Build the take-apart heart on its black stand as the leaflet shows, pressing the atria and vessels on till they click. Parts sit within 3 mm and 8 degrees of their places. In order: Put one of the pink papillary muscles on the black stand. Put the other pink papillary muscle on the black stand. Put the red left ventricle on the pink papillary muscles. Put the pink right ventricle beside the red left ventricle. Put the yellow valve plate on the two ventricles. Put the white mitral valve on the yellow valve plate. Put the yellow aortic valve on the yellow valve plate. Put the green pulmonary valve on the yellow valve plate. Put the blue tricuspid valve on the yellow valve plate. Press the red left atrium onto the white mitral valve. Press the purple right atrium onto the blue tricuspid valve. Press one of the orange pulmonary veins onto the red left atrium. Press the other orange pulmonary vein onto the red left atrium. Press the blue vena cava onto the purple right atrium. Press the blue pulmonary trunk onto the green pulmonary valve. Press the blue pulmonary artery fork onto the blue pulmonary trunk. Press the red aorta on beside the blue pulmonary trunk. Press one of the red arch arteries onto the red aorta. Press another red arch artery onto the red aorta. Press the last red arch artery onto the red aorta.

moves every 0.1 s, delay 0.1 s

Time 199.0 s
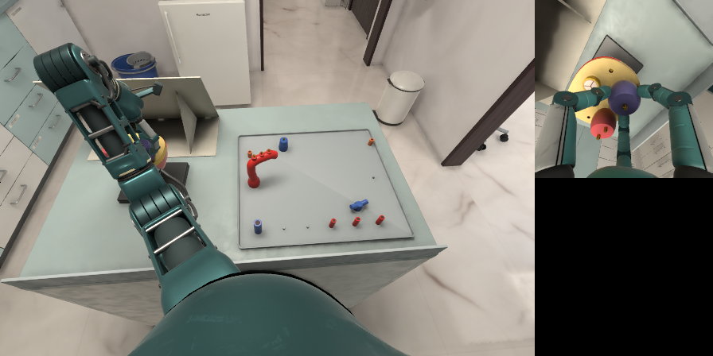C554 R425615356503600496514496401047t500469651i527516652m472516652e454604305 E495554

Rt500495500i504502500m496502500
Rt500494501i505503500m496502500
hold
hold
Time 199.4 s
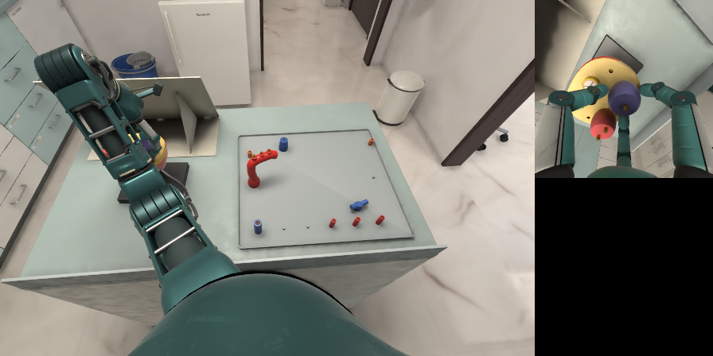C554 R425615356503600496514495401056t500464652i531518652m468518652e454604305 E495554

hold
hold
R500492500
R500484500
R500474501501500500500
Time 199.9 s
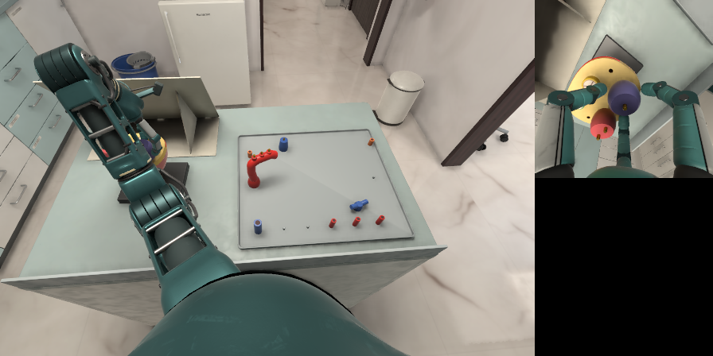C554 R425614356503600496514495401059t500463652i533519652m467519652e454603305 E495554

R500467504
R504460511502502501500
R511457520504504501500t500503500i498499500m502499500
R524461529504506500500t500508500i494496500m507496500
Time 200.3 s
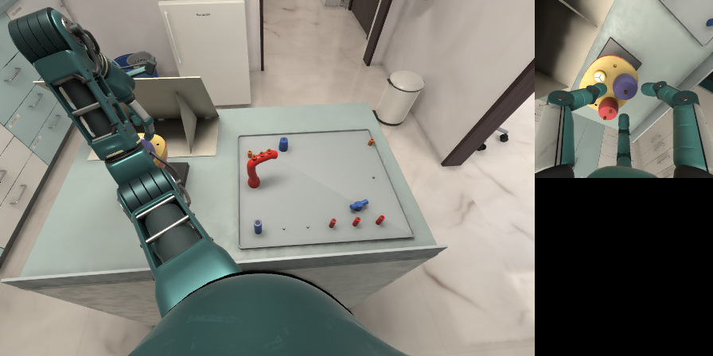C554 R426601358503600497513497401059t500463652i533519652m467519652e452594309 E495554

R535468535503508498500t500512500i490494500m510494500
R544478539503510498500t500512500i491495500m510494500
R548486539504511498500t500505500i490494500m509495500
R552493537504511498500t500505500i497498500m505497500
